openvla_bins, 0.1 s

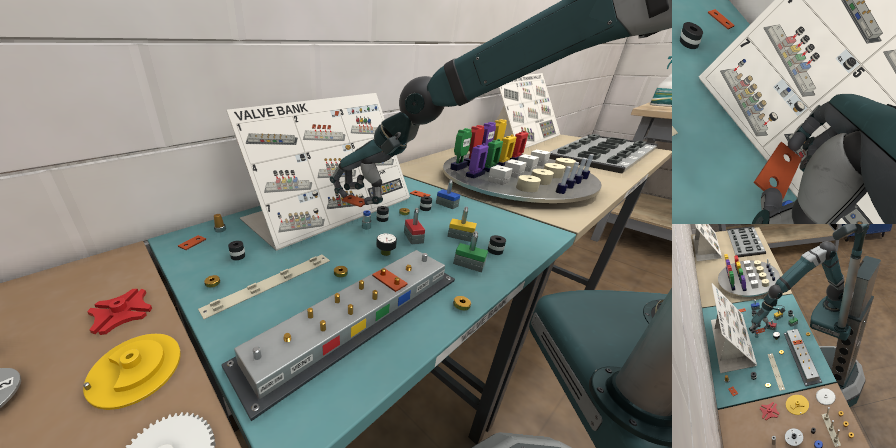R 42 -46 669, -2 90 43, -80 -27 54, 29, tips 17 17 107, 16 78 108, 6 44 66. Base. Camera 360, -2 -88 -47

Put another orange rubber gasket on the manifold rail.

128 128 128 128 128 128 38 128 128 128 128 128 128 128 128 128 124 128 127
